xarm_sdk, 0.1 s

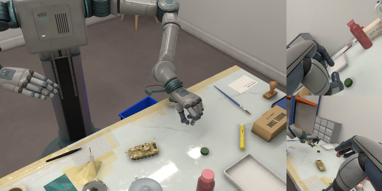R 512 -73 999, -6 59 -81, 66 63 41, 93, tips 15 -10 122, 21 103 119, 4 105 123, -13 105 119, -28 101 98. L 668 374 841, 53 12 -84, -81 -20 -55, 2, tips 18 -33 104, 19 -63 104, 7 -36 87, -8 -32 78, -18 -32 70. Camera 1303 -7 1565, -74 24 -63, 32 95 -1
right.set_servo_cartesian([512.2, -73.1, 998.7, 152.8, -25.0, 146.2])
right.set_gripper_position(850)
right.move_thumb(14.8, -9.7, 122.0)
right.move_index(21.3, 103.4, 119.1)
right.move_middle(3.9, 105.1, 122.9)
right.move_ring(-12.6, 105.4, 119.5)
right.move_little(-28.4, 101.5, 98.4)
left.set_servo_cartesian([667.7, 374.1, 841.0, -146.9, -0.5, -76.3])
left.set_gripper_position(15)
left.move_thumb(17.6, -32.9, 103.8)
left.move_index(18.5, -62.9, 104.3)
left.move_middle(6.7, -36.2, 86.8)
left.move_ring(-8.3, -31.6, 78.3)
left.move_little(-18.0, -32.0, 70.5)

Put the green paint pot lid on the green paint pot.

right.set_servo_cartesian([512.1, -73.0, 998.7, 152.8, -25.0, 146.2])
left.set_servo_cartesian([668.1, 390.6, 834.1, -146.6, -2.3, -71.3])
left.set_gripper_position(14)
left.move_thumb(17.0, -32.8, 104.0)
left.move_index(18.1, -63.2, 104.5)
left.move_middle(6.7, -36.5, 86.2)
left.move_ring(-8.5, -31.0, 77.2)
left.move_little(-17.7, -32.2, 70.9)
